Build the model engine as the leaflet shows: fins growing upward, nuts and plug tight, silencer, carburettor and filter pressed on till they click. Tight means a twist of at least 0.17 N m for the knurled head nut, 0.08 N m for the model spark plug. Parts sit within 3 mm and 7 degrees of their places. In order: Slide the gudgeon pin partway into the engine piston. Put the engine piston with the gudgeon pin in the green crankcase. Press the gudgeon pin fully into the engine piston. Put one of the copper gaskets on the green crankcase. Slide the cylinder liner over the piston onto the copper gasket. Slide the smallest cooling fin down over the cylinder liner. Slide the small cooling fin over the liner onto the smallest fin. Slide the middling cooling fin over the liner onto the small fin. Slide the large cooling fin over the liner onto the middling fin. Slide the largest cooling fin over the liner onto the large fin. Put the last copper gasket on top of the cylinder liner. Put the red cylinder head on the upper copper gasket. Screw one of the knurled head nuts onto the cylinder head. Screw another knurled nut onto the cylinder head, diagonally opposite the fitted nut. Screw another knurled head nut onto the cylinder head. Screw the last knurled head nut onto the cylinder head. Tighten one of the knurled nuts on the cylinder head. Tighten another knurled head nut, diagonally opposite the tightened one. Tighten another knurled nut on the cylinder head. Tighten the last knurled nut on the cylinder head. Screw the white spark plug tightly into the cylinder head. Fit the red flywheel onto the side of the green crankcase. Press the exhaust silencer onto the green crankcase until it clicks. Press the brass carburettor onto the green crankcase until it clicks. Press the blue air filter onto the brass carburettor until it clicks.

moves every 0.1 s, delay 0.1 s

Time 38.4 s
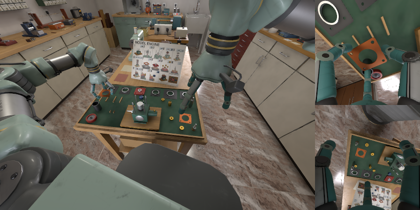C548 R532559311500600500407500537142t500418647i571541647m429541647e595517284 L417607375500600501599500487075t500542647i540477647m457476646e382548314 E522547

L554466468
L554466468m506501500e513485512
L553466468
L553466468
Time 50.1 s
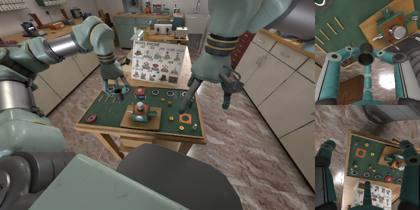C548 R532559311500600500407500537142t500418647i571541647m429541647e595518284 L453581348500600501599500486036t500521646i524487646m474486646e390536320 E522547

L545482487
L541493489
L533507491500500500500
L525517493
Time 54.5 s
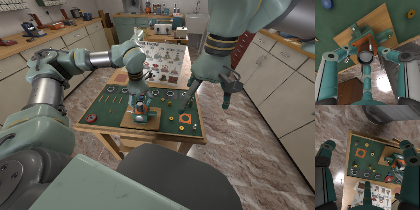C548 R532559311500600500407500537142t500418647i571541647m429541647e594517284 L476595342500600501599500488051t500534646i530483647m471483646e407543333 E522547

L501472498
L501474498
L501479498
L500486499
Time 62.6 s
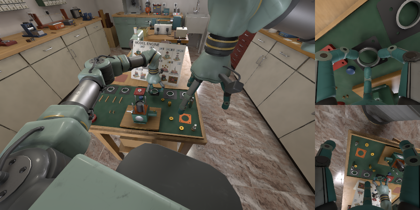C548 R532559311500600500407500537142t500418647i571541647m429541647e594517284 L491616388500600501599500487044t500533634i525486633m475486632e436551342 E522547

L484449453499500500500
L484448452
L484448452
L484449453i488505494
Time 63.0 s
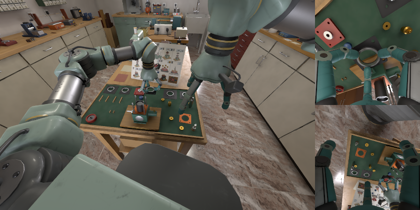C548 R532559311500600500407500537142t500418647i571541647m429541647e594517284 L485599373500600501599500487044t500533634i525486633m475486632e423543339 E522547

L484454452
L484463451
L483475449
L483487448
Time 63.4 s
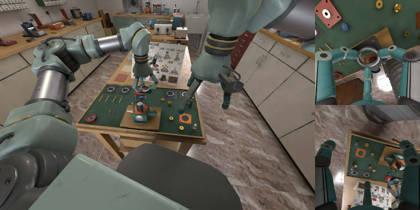C548 R532559311500600500407500537142t500418647i571541647m429541647e594517284 L480587359500600501599500487044t500532634i525486633m475486632e416537336 E522547

L484497452t500494498m512504494
L488503461
L492504474
L496503486
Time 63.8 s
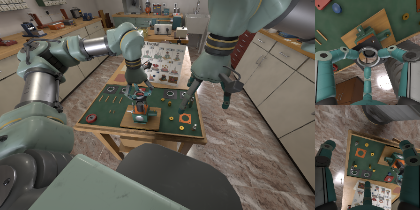C548 R532559311500600500407500537142t500418647i571541647m429541647e595517284 L475586345500600501599500487044t500532635i525486633m475486632e407537332 E522547

hold
hold
hold
L501502498500500499500
L501505498
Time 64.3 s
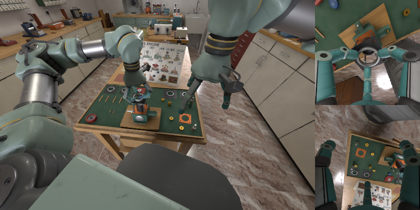C548 R532559311500600500407500537142t500418647i571541647m429541647e594517284 L474587342500600500599500487044t500532635i525486633m475486632e406538331 E522547

L501508498
L501507499500501499500
L501505499t500495499i488504493m512503494
hold
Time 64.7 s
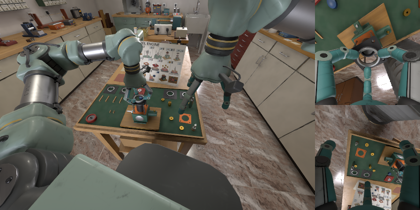C548 R532559311500600500407500537142t500418647i571541647m429541647e594517284 L475590342501600500599499487044t500532635i525486633m475486632e405540331 E522547

hold
hold
L501505498
L501512498
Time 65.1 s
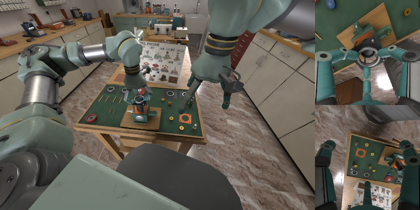C548 R532559311500600500407500537142t500418647i571541647m429541647e595517284 L475590342502600500599498487044t500533636i524485632m476484632e405540331 E522547

L501517498
L501518499
L501524499t500494497m510505496
L500532499t500492495i491507497m508507498
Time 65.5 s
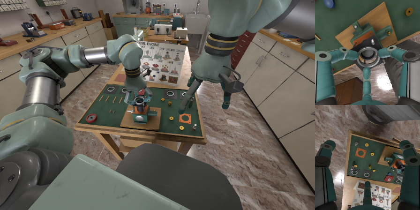C547 R532559311500600500407500537142t500418647i571541647m429541647e595518285 L475593343501600500599499487044t500532636i525485630m476484629e405542332 E522547

L500539499
L500499501499500500500t500493496i490507499m509506501
Li489506497m509505498
Li489506495m510505496
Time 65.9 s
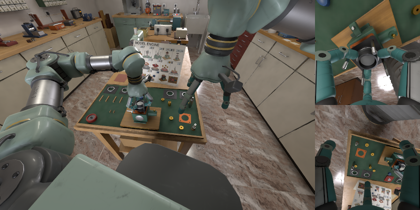C548 R532560312500600499407500537142t500418647i571541647m429541647e594517284 L475599343500600499599500487038t500529633i523487631m476488631e406543332 E522547

Lt500495497i493504498m509504496
Lt500496498i495503499m507502498
Lt500496499i496502500m505502500
Lt500496500i496502500m504502500
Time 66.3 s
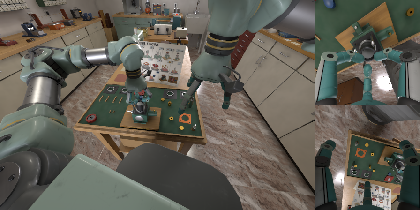C548 R532559311500600500407500537142t500418647i571541647m429541647e594517285 L475594343501600500599499487020t500523629i514493628m486492627e405542332 E522547

Lt500497503i501499505m499499505
Lt500497503i501499505m500499505
Lt500497502i500500504m501499504
L500500499t500495501i497502501m503500502
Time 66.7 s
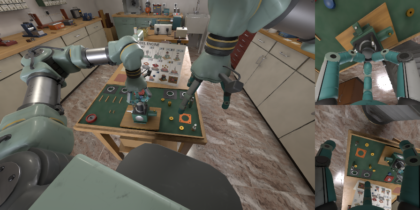C548 R532559311500600500407500537142t500418647i571541647m429541647e594517284 L475594343501600500599499487014t500517632i513493632m488494632e405542332 E522547

L500500499t500495500i496502500m504501500
Lt500495500i495502500m505502500
Lt500495500i496502500m505501500
Lt500496500i496502500m504502500
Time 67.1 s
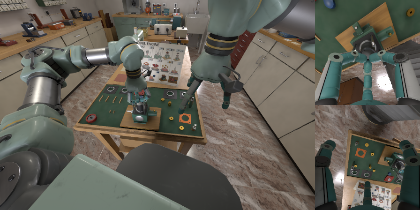C548 R532559311500600500407500537142t500418647i571541647m429541647e594517284 L475594343501600500599499487003t500511632i508496633m492496632e406542332 E522547

Lt500503500i504497500m496497500
Lt500512501i512493500m488492500
Lt500520500i520488499m481488500
Lt500519503i524486503m475485504
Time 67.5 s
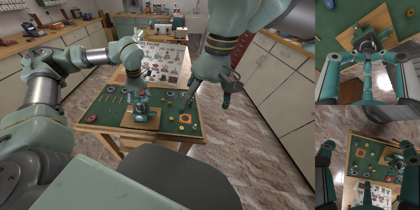C548 R532559311500600500407500537142t500418647i571541647m429541647e594517284 L475594343501600500599499487024t500522633i518490633m484492632e405542332 E522547

Lt500513503i514492503m477485504
Li506497503m483489503
Li500500501m490492501
Lm496496501
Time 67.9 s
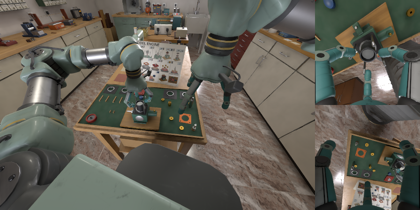C548 R532559311500600500407500537142t500418647i571541647m429541647e594517284 L475594343501600500599499487060t500535636i531482636m462478636e405542332 E522547

Lm506503500
Lm509506500
Lm509505500
Lm508504500
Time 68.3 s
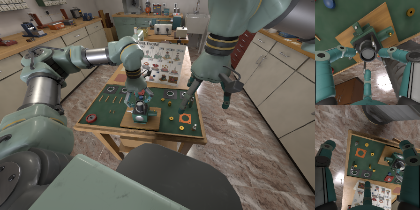C548 R532559311500600500407500537142t500418647i571541647m429541647e594517284 L475594343501600500599499487057t500535636i531482636m465481637e405542332 E522547

hold
L500495499m506502499
L500487499
L498480502t500501501i500500501m503500500
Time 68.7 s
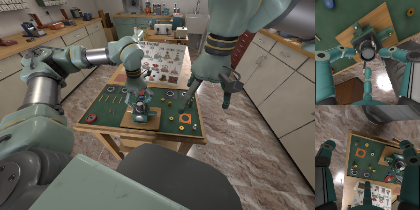C548 R532559311500600500407500537142t500418647i571541647m429541647e594517284 L475593343501600500599499487053t500535636i531483636m471485636e405541332 E522547

L495478507m502498500
L491482515m499498500
L487487521m497499500
L482496529
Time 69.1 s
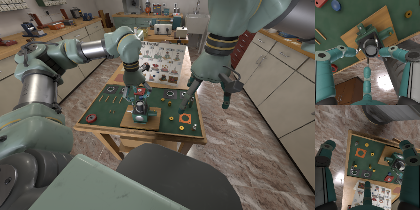C548 R532559311500600500407500537142t500418647i571541647m429541647e594517284 L473587346501600500599499487053t500536637i531482637m472483636e405538331 E522547

L478507536
L474518543
L471526548
L469530551
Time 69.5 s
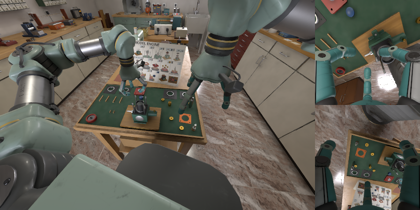C548 R532559311500600500407500537142t500418647i571541647m429541647e594517284 L465590359501600500599499487055t500536637i531482637m470483636e402539329 E522547

L468531552
L468531552
L468531553
L468531553
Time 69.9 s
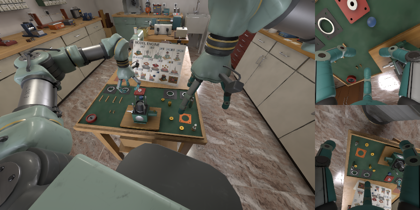C548 R532559311500600500407500537142t500418647i571541647m429541647e595517284 L455601376501600499599499487055t500536637i531482637m469483636e401543329 E522547

L468531553
L469530551502499501500
L471529549
L475524543
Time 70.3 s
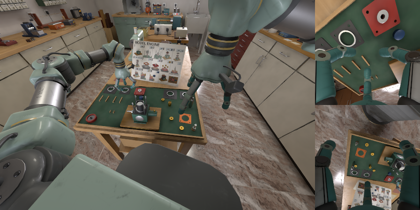C548 R532559311500600500407500537142t500418647i571541647m429541647e595517284 L444612394501600500599499488055t500536637i531482637m469483636e407548333 E522547

L480519533
L487512521
L494505510
hold
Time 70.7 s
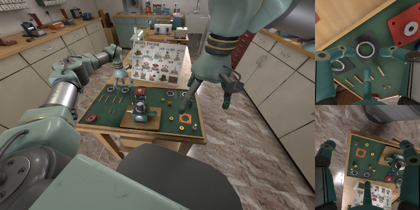C548 R532559311500600500407500537142t500418647i571541647m429541647e595517284 L437619406500600500599500488055t500536637i531482637m469483636e418553337 E522547

hold
L501498498500500500500
hold
hold
hold
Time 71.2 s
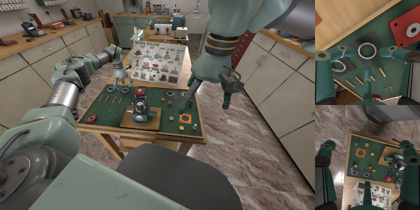C548 R532559311500600500407500537142t500418647i571541647m429541647e595517284 L437619406500600500599500488055t500536637i531482637m469483636e418553338 E522547

L500505498
L500512497
L500518497
L501518497
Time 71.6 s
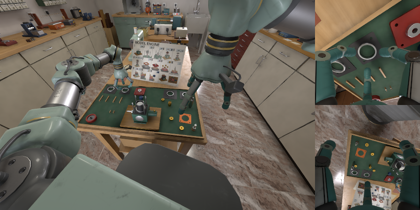C548 R532559311500600500407500537142t500418647i571541647m429541647e595517284 L437622406500600500599500488055t500536637i531482637m469483636e418555338 E522547

L501517498
L501514498
L501509498
hold
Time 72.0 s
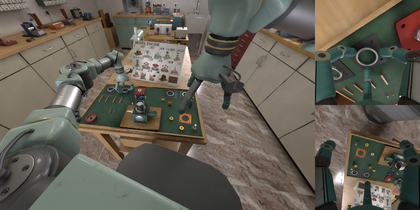C548 R532559311500600500407500537142t500418647i571541647m429541647e595517284 L437628406500600500599500488055t500536637i531482637m469483636e419558338 E522547

hold
Lt500498498i496502496m504502497
Lt500495496
Lt500495496i496502497m504502497
Li496502499m504502499
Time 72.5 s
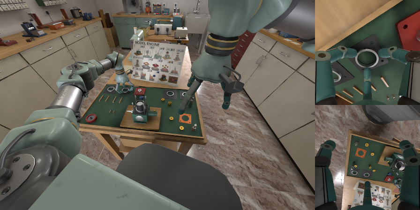C548 R532559311500600500407500537142t500418647i571541647m429541647e595517284 L437629406500600500599500488048t500532634i528484633m472484634e419558338 E522547

Lt500501501i500499500m499500500
Li497502499m503502499
Lt500499502i496502498m504502498
Lt500497499i494504497m506503497
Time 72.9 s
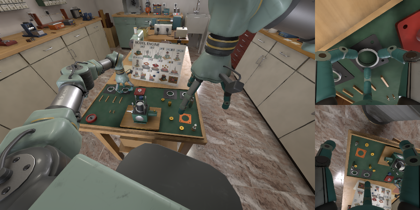C548 R532559311500600500407500537142t500418647i571541647m429541647e595517284 L437629406500600500599500488046t500532634i526485633m473485633e419558338 E522547

Lt500496497
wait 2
L501495496
L503489494i494503498
L508481486t500496498i493504497m506504497
L513473477
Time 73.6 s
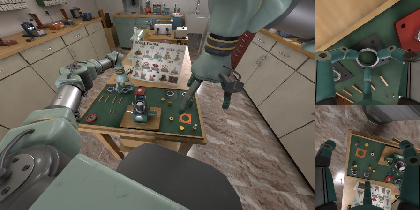C548 R532559311500600500407500537142t500418647i571541647m429541647e595517284 L438626405500600500599500488044t500531633i526485633m474485632e417556337 E522547

L520464466t500495498i491505496m508504496
L524458458
L527453454t500494498i490505495m510505496
L528452452
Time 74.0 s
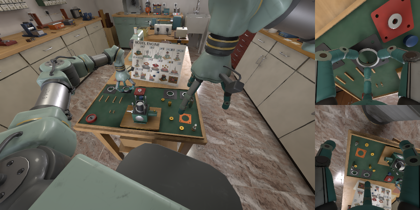C548 R532559311500600500407500537142t500418647i571541647m429541647e595517284 L445614393500600501599500488044t500531633i526485633m474485632e407549333 E522547

L528451452
L529452451
L529452452
L528453452
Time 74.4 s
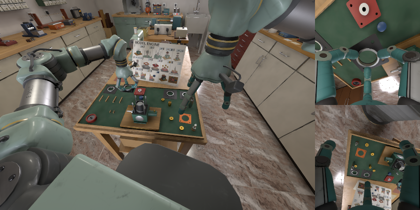C548 R532559311500600500407500537142t500418647i571541647m429541647e595517284 L453600379500600501599500488044t500531633i526485633m474486633e402544330 E522547

L527456455
L525462458
L527473457
L529484453
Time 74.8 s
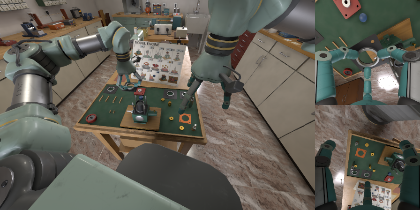C548 R532559311500600500407500537142t500418647i571541647m429541647e595517284 L462586363500600501599500488044t500531633i526485633m474486633e401536328 E522547

L531494449
L530501449
L525505456499500500500
L519506467
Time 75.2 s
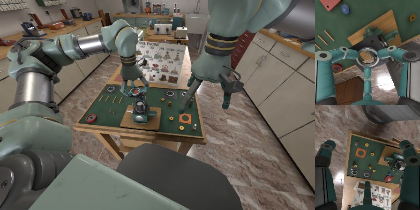C548 R532559311500600500407500537142t500418647i571541647m429541647e595517284 L471585349500600501599500488044t500531633i526485633m474486633e404536330 E522547

L511504481
hold
L502499497
hold
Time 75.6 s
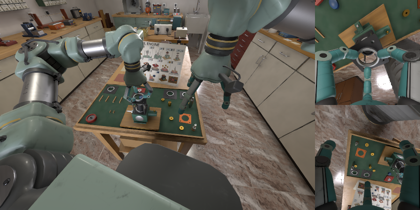C548 R532559311500600500407500537142t500418647i571541647m429541647e594517284 L475587342500600500599500488044t500531633i526485633m474486633e406537331 E522547

hold
L501501498499501500500
L500503498
L500505498499501501500
L500505499i489505494m510505494
L500505499
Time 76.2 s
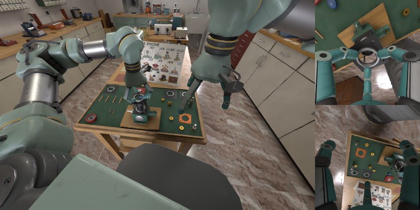C548 R532559311500600500407500537142t500418647i571541647m429541647e594517284 L475588342500600499599500487044t500531633i526485633m474486633e406538332 E522547

L501505499
hold
hold
hold
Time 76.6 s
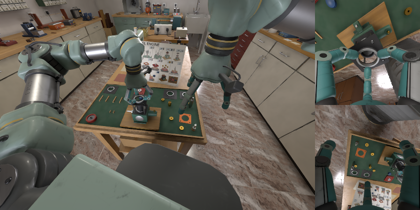C548 R532559311500600500407500537142t500418647i571541647m429541647e594517284 L475590342499600499599501487044t500531634i526485633m474486633e407539332 E522547

hold
L500506498
L500514498
L500520498
L500521499
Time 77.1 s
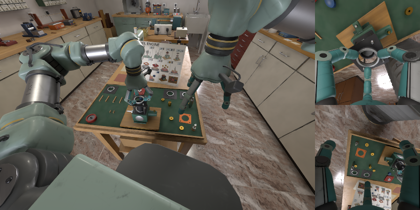C548 R532559311500600500407500537142t500418647i571541647m429541647e594517284 L475592342499600499599500487044t500531634i526485633m474486633e406540332 E522547

L500523499
L500525498
L501526498i491505498m512503496
L500528498t500495498i493505499m508504498
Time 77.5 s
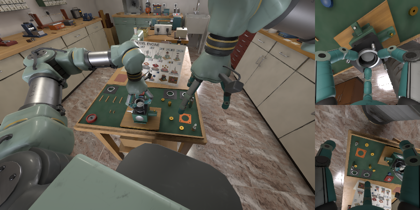C547 R532559311500600500407500537142t500418647i571541647m429541647e594518285 L475597343500600501599500487045t500531633i526484629m473485630e406543333 E522547

L499528498t500499501i497503501m503502501
L500499502499500500500t500501502i499502502m501502502
hold
hold
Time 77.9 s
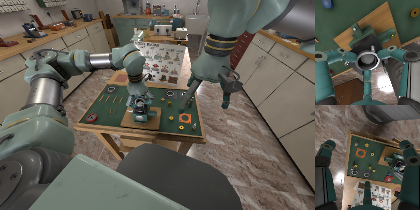C547 R532559312500600500407500537142t500418647i571541647m429541647e594518286 L475599344499600502599501487047t500532632i525484625m472485629e406544334 E522547

hold
Li501500503
L501500498i502500503m504501500
L500499498t500502503i504499507m502500503
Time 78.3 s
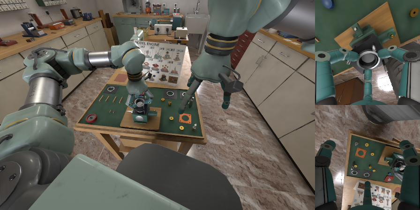C548 R532559311500600500407500537142t500418647i571541647m429541647e594517285 L475597343500600501599500487047t500532633i524485629m470485632e406543333 E522547

L500497498i505499507
L500496498499501500500m502501503
L500495498i505498505
L500494498i505498504
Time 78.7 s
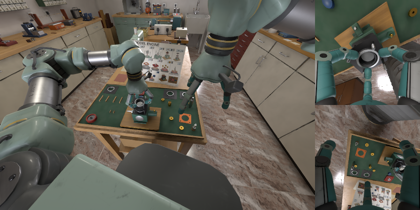C548 R532559311500600500407500537142t500418647i571541647m429541647e594517285 L475596343500600501599500487048t500534636i525485633m471485635e406542332 E522547

L499493497499500500500
L499494497499500500500i504498502m501500499
Lm499499499
Li499500498
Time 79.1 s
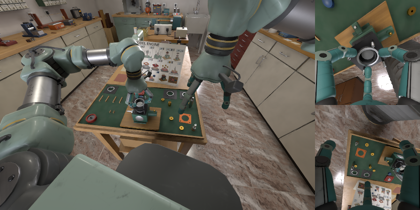C548 R532559311500600500407500537142t500418647i571541647m429541647e594517284 L475595342500600500599500487050t500534636i530483637m472486635e406541332 E522547

Li497500497
Li497500497
Li497500498
Lt500501501i498499500m499499501
L501499498502500502500
L502500498504500504500
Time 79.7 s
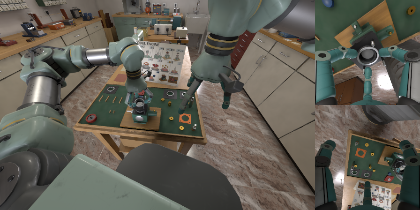C548 R532559311500600500407500537142t500418647i571541647m429541647e594517284 L475594342500600499599500486051t500535637i528484634m471485635e406541332 E522547

L502501498506500506500i499498500
L502501498507499507500
L502501498507499507500
L502501498507499506500
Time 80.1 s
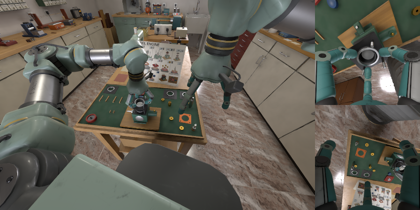C548 R532559311500600500407500537142t500418647i571541647m429541647e594517284 L475595342492599507599508487051t500535637i527483634m470484636e410539334 E522547

L502502498506499505500
L502502498505499504500
hold
Li500501500
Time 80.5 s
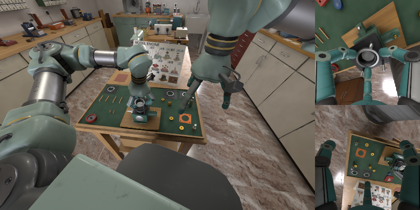C548 R532559311500600500407500537142t500418647i571541647m429541647e594517284 L475596342488598512598514489051t500535637i527482634m470484636e412538335 E522547

L500499499
Lt500497498i497503499m504501497
Lt500494495i497503498
Li502500500
Lt500499499i502500500m499499500
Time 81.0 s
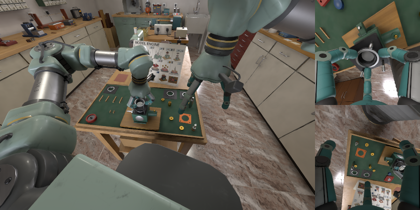C548 R532559311500600500407500537142t500418647i571541647m429541647e594517284 L475596342487598513598514489046t500531634i526484634m473485634e413538335 E522547

Li497502499m503502499
Lt500500501i496503498m504502498
Lt500498499i495503497m505503497
Lt500497498
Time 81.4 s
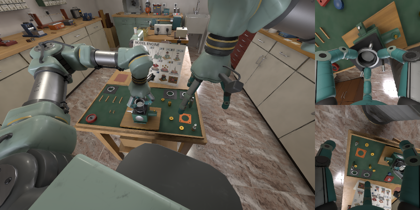C548 R532559311500600500407500537142t500418647i571541647m429541647e594517284 L475596342487598513598514489045t500531634i526485633m474485633e413538335 E522547

hold
Lt500498499
hold
Lm504503498
Li495503498m505503498
L501499499499500499500t500497499i494503497m506504497
L500498499498501497500t500496499
L499498499496501495500i493504496m507505496
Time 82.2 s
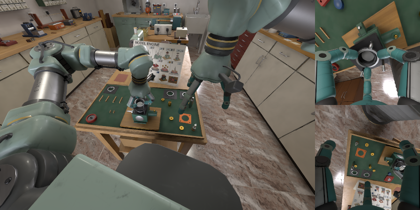C548 R532559311500600500407500537142t500418647i571541647m429541647e594517284 L475596342487598512598514489044t500531633i526485632m474485632e412538335 E522547

L499497499495501494500t500495498i492504496m508505496
L499497500495500494500t500494497i492504496m509505496
L499497500495500494500
L499498500495500494500
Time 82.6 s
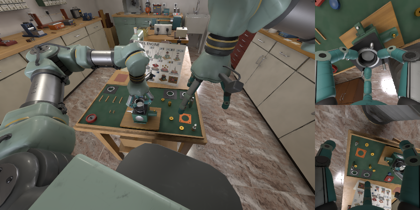C548 R532559311500600500407500537142t500418647i571541647m429541647e594517284 L475596342494600507599507487044t500531634i526485632m474486632e408540333 E522547

L499498500494500494500
L500500499495500495500
L500502499
hold
